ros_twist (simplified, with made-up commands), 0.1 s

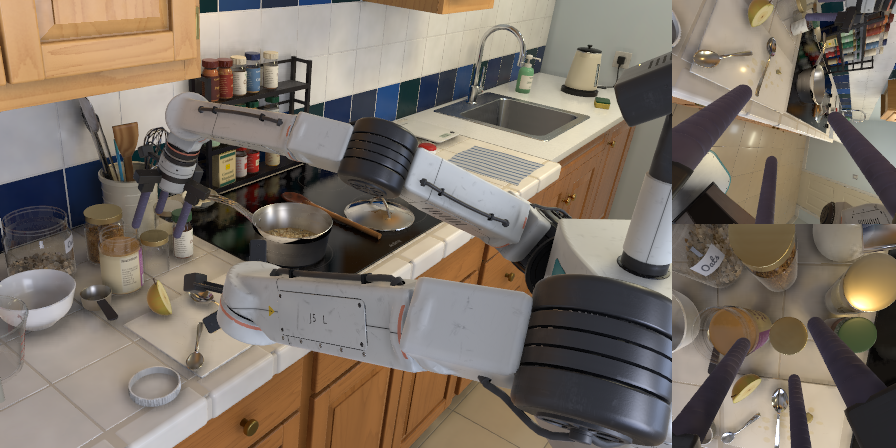R 789 -474 1034, 32 -11 -94, 7 -99 14, 79. L 589 -130 1083, 0 -86 -51, 0 -51 86, 102. Camera 598 690 1618, -13 -89 -44, -99 11 8

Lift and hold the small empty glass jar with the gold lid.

right_twist: {linear: {x: 0.000, y: 0.000, z: 0.000}, angular: {x: 0.00, y: 0.00, z: 0.00}}
right_gripper: {position: 0.079}
left_twist: {linear: {x: 0.000, y: 0.000, z: 0.000}, angular: {x: 0.00, y: 0.00, z: 0.00}}
left_gripper: {position: 0.102}
